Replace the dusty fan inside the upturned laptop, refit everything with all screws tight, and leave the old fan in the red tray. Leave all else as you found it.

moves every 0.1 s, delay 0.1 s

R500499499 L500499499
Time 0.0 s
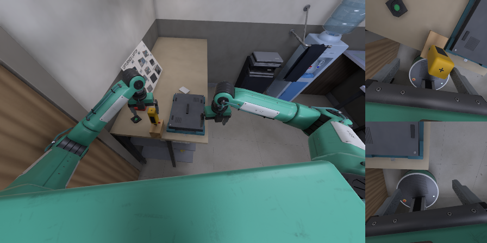C555 R539636337501600499600499509110e626592307 L451633354500600500600500508110e388614296

B500497502
B499490507
B498481514
B497471522
B497462528
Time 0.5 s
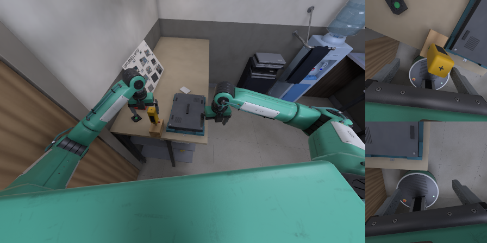C555 R540635337501600499600499509110e626592306 L451633354500600500600500508110e388614297

B496454533
B496447539
B496442543
B496438546
B496435548
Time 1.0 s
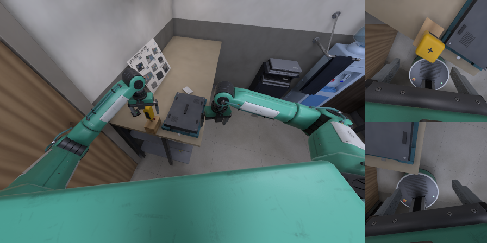C555 R539636337501600499600499509110e624592305 L451633354500600500600500508110e386614298

B496433549
B496433549
B496436547
B495439545
B496443542
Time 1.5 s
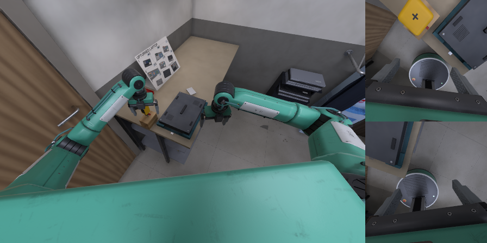C555 R539636337500600499600500509110e623592305 L451632354499600500600501508110e385614298

B496449538
B496456532
B497464527
B498473520
B498482513
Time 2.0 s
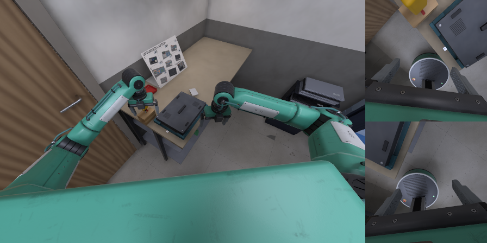C555 R538636337500600499600500509110e624592306 L450632354499600500600501508110e386614297

B499492506
B501496504
B503492508
B505485516
B507478522
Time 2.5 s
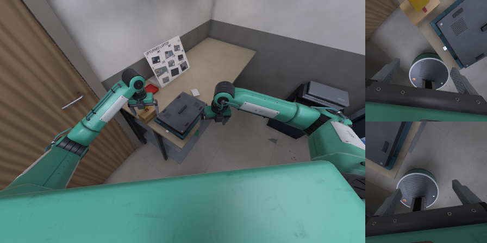C555 R540635337501600499600499509110e627592306 L451633354500600500600500508110e389614297

B509471528
B512465535
B514460542
B516455547
B517450552
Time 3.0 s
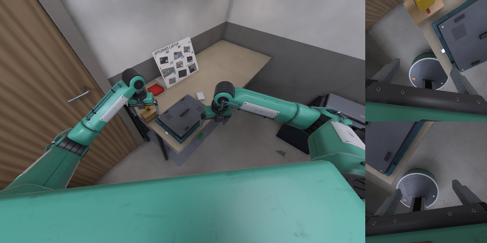C555 R539636337501600499600499509110e625592304 L451633354500600500600500508110e387614297

B519446556
B521442560
B522439563
B523437565
B524435567
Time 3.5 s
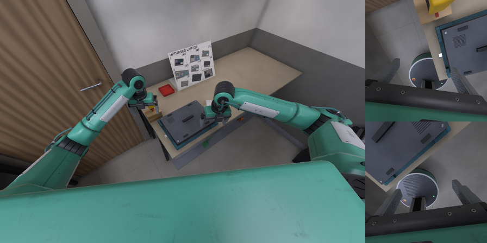C555 R539636337501600499600500509110e624592303 L451633354500600500600500508110e386614298

B525434569
B524434568
B524434568
B524436567
B523438565
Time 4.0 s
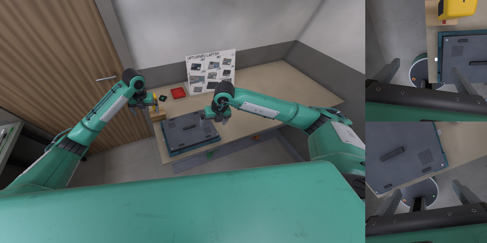C555 R539636337500600499600500509110e624592303 L451632354499600500600501508110e386614298

B522440562
B520443558
B519447554
B517451550
B515456546
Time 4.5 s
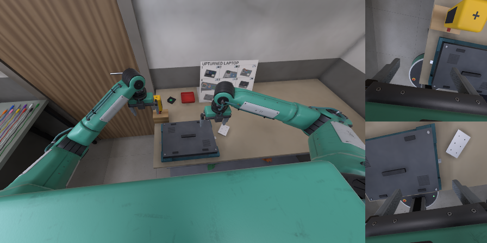C555 R539636337500600499600500509110e624592304 L451632354499600500600501508110e386614297

B513462540
B511468533
B509474526
B506480520
B504487514
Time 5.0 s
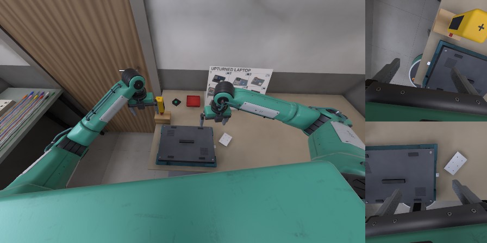C555 R539636337500600499600500509110e625592306 L451633354499600500600501508110e387614296

B502494507
hold
hold
hold
hold
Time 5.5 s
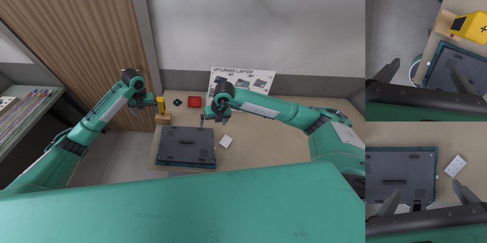C555 R539635337501600499600499509110e626592307 L451633354500600500600500508110e388614296

hold
R500499499
hold
Re499504502 Le496498505
R499498499e499507503 L499498499e495498507
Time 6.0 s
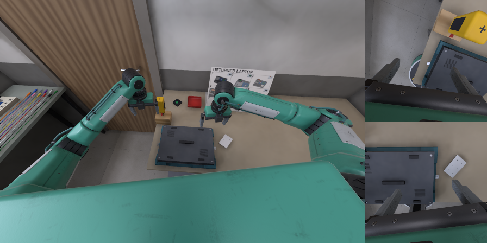C555 R539635337500600499600500509110e626591307 L451632354499600500600501508110e387612297

Re498508504 Le496500507
Re499507504 Le496500507
Re499509504 Le495500508
Re499511505 L500498498e495500509
Re498512505 Le494500509
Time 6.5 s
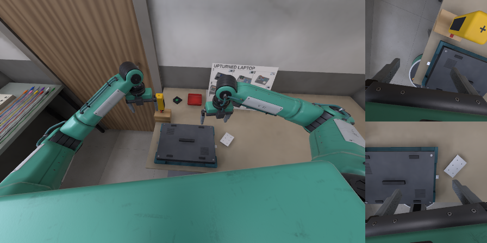C555 R539627337501600499600499509110e625588309 L451624354499600500600501508110e384605300

Re498512505 Le495500509
Re498512505 Le495500509
Re498512506 Le495500509
Re497513506 Le495501508
R500498499e497513506 Le496501508
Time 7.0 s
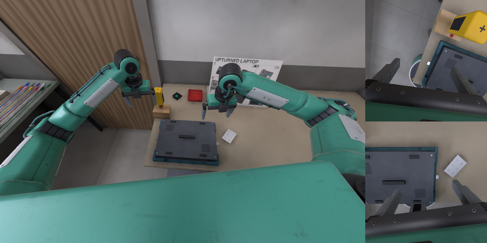C555 R539617337501600500600500509110e625583311 L451614354499600500600501508110e382595304

Re497512506 Le497501507
R500499499e497512506 Le497501507
Re497512506 Le498501507
Re497512506 Le498502506
Re496511505 Le499502505
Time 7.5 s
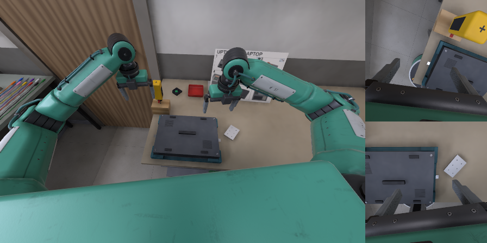C555 R539604337501600500600499509110e623579315 L451601354499600500600501508110e379583308

Re497510504 L500499499e499501504
Re497508504 Le499501503
Re498507503 L500500498e499502503
R500500499e498505503 Le499501502
Re498504502 L500500499
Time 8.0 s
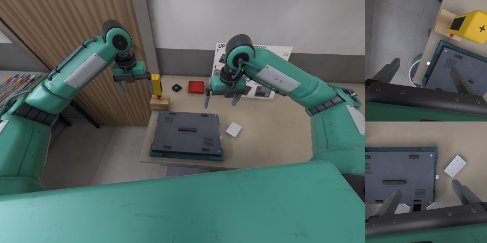C555 R539597337501600500600499509110e622576317 L451594354499600500600501508110e379577310

hold
hold
hold
hold
L501499502500506500473e498492501
L503497505500514500500e497480503
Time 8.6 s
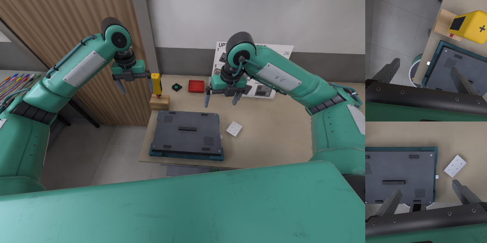C555 R539596337501600499600499509110e622575317 L451593354499600500600501507110e378576310

L506494511500525500500e498468505
L509492517500535499500e501455507
L511491520501541499500e505450508
L511490522501545499500e512467509
L511490523501547499500e518485512
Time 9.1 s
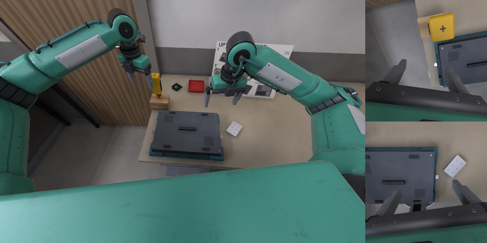C555 R539596337501600499600499509110e622575317 L456590363499600500586500448083e378556313

L511491522501546500500e519494512
L511491522501546500500e522494513
L511491521501545500500e520495511
L509492517501537500500
L507494512501528500500
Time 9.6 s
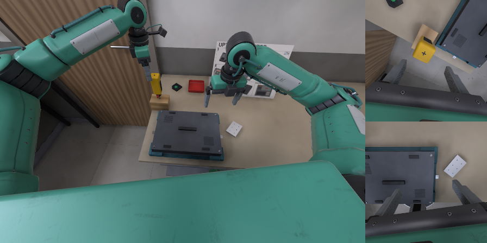C555 R539597337501600500600499509110e622576317 L462586377500600500510500401083e390551320

R499500498 L503497507501518500500
L501497503500509499500
L500499501500503500500
hold
hold
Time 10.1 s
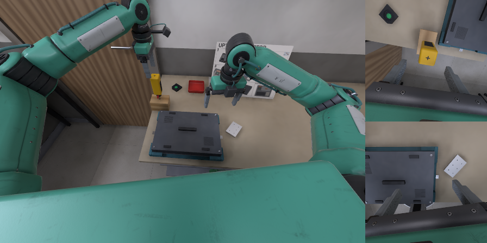C555 R539597337501600499600499509110e622576317 L464585379500600500492500400083e393550321

hold
hold
L499499498
L499498497
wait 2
L499499499
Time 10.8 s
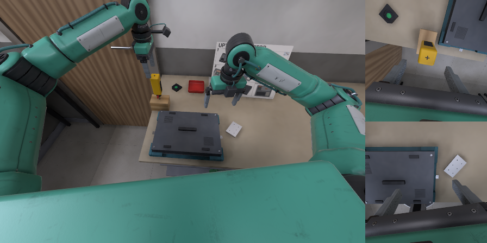C555 R539597337501600499600499509110e622576317 L463585379500600500492500400083e393550321

hold
L500501499500500499481
L502507498500501500500
L504516498
L506529498501501500500
L506540499501501500500e500518500
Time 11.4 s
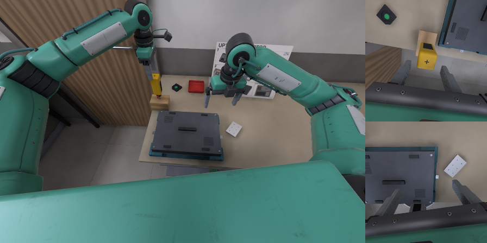C555 R539597337501600499600499509110e622576317 L465590379500600500491500400064e393552321

L503541499
L501534499
L500522499
L499512498
hold
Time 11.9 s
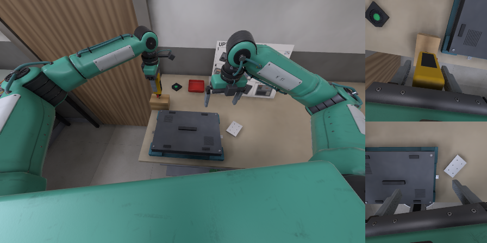C555 R539596337501600499600499509110e622575317 L466607378500600500491500400064e393561321

L500500499
L500499500501500500460
L500499499501500500460
L499499499500500500460
L499499499500500500490
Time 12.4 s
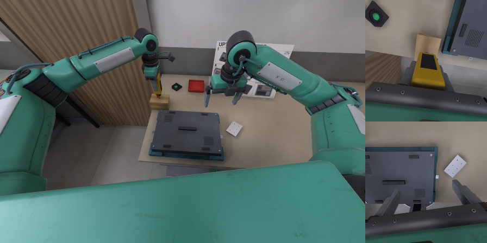C555 R539596337501600499600499509110e622575317 L466608378500600501490501400042e393561321

L499499499500500500490
L500499499500500500490
hold
hold
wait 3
R501499500497504503480e506493496 L499490498
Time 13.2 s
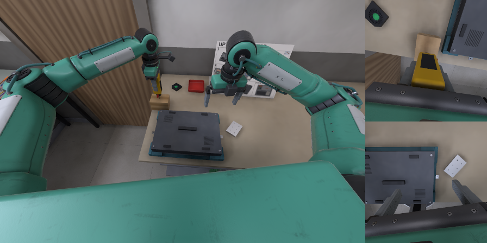C555 R539596337501600499600499509110e622575317 L466608379500600501491501400042e393561321

R503500501493509507500e517486489 L499480498
R507500501488517512500e525484481 L500467498
R510501502483525517500e528497473 L500459498
R511500505479529520500e530507467 L502462497
R511500507478531522500e526514465 L507473497
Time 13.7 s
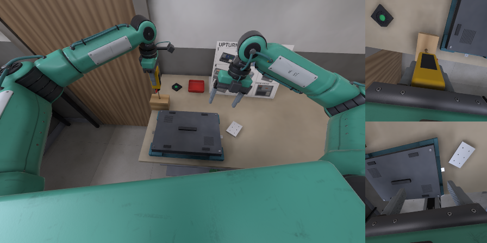C555 R542597338476595481595519476090e635572305 L466594378500600502491502400042e393553321

R511499508478532522500 L521484492
R512498509477532523500 L538489486
R513497511477532523500 L551492481500500500500
R513497512477532523500 L559495478
R513497513477532523500 L561498477e543497512
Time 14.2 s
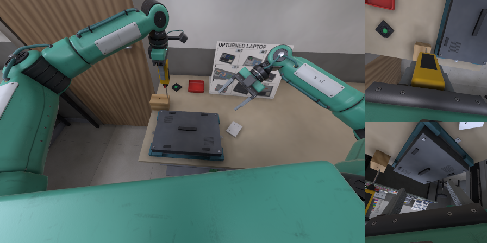C555 R549596344425562477549528417090e648575282 L485587372499600501491501400042e408551327

R514498513478532522500 L561499477500500499500e545496510
R512497512482527518500e513488471 L561498477
R509497509486520514500 L561498477500499499500
R505499505491512509500 L560499477
R502500502496507504500 L558500478
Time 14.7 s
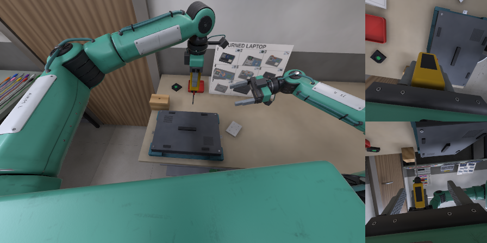C555 R555595350405530503498504400090e654571269 L516587360500600501491501400042e429549330

R500498501499503502500 L549499481500500499500
L537498485
L522498491
R498499498 L511498495
L503498497
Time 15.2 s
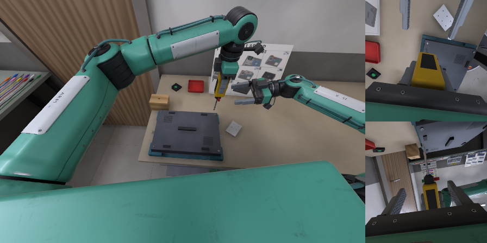C555 R555595351404525508492500400090e654570267 L540588351501600500492500400042e450549329

L500498498
hold
hold
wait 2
R498497498
hold
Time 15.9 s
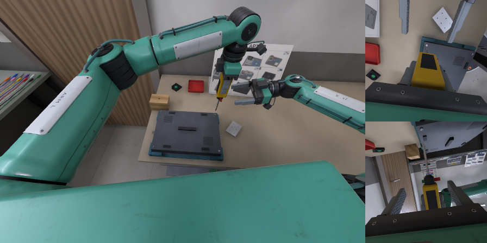C555 R555595351404525508492500400090e655570267 L542588351501600500492501400042e451549329

hold
R499499498
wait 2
R493500499
R486501500
R473504500
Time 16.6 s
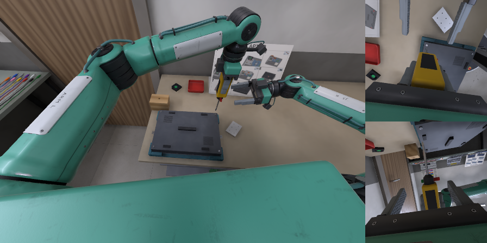C555 R554595351404525508492500400090e654570267 L542588351501600500492501400042e451549329

R462506501
R464505504500501499500
R474503507
R487502508
R497500509
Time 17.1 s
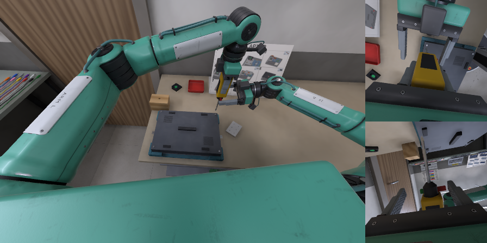C555 R539598353404526508492500400090e650579277 L542588351501600500492501400042e451549329

R504498504
R509496497
R518494492
R526491490
R524491492
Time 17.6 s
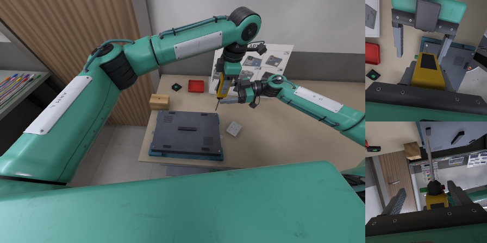C555 R544597354404526509491500400090e652576273 L542588351501600500492500400042e451549329

R516494494
R508497497
hold
hold
hold
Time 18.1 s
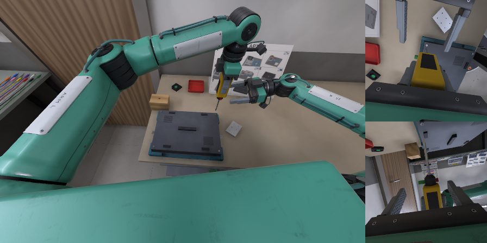C555 R551595352404526508491500400090e653573270 L542588351501600500492500400042e451549329

L501503498
L502509497500499500500
L502515497
L502517497e504509500
L501514498e504507500
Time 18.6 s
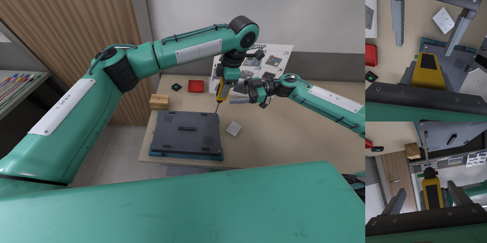C555 R550595352404526508491500400090e653573270 L543594350501600500493500400042e452551329

L499509498e501504500
L499507498
L499507499
hold
hold
